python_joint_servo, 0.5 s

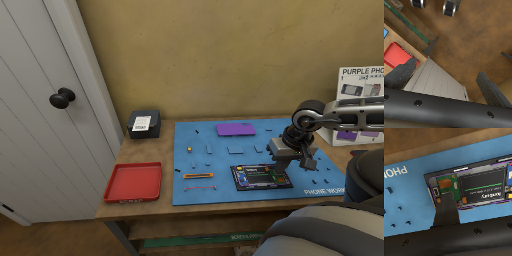R joints 66 114 -94 127 -98 63 -134, 210 -456 46, 0 0 -100, 52 86 0, 0. L joints 115 47 -80 124 -59 102 -97, 300 150 305, 0 0 -100, 0 100 0, 110. Torso joints 413. Base. Head -35 39. Camera 110 -49 477, 63 -44 -64, -57 -82 0
right.servo_j([1.149, 1.983, -1.641, 2.213, -1.718, 1.101, -2.341])
right.gripper.move(0.000)
left.servo_j([2.006, 0.812, -1.398, 2.167, -1.037, 1.787, -1.700])
left.gripper.move(0.110)
torso.move(0.413)
base.move(0.000, 0.000, 0.000)
head.move(-0.611, 0.689)

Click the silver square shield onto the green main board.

right.servo_j([1.137, 1.968, -1.660, 2.205, -1.738, 1.078, -2.329])
left.servo_j([2.006, 0.811, -1.398, 2.166, -1.037, 1.788, -1.699])
head.move(-0.609, 0.689)
